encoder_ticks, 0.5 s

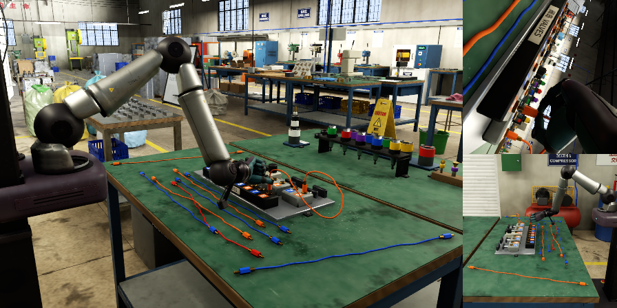R joints 5 61 -23 103 -40 -74 -52, 655 -117 94, 90 -30 -31, 31 95 0, 0, tips 17 34 107, 19 52 108, 7 45 62, -10 44 56, -22 42 50. Torso joints 722. Base. Camera -91 -1014 510, 53 80 -27, 84 -55 0
2102,2744,1784,3222,1587,1201,1461,0,17,34,107,19,52,108,7,45,62,-10,44,56,-22,42,50,722,0,0,2048

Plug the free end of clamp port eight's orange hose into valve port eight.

2109,2747,1779,3219,1568,1206,1479,0,21,58,92,25,31,91,7,45,63,-10,44,56,-22,42,51,722,0,0,2048
